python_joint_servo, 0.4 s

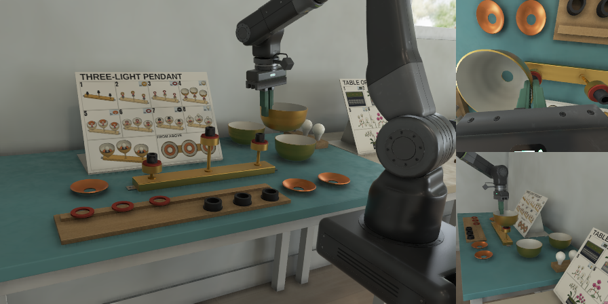R joints -17 28 91 -8 62 11, 514 43 192, 2 -12 -99, -17 98 -12, 4. Torso joints 379. Base. Camera -441 705 416, 83 -47 -29, -48 -88 6
arm.servo_j([-0.295, 0.480, 1.593, -0.136, 1.089, 0.192])
arm.gripper.move(0.004)
torso.move(0.379)
base.move(0.000, 0.000, 0.000)

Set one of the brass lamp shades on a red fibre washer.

arm.servo_j([-0.398, 0.548, 1.505, -0.130, 1.118, 0.288])
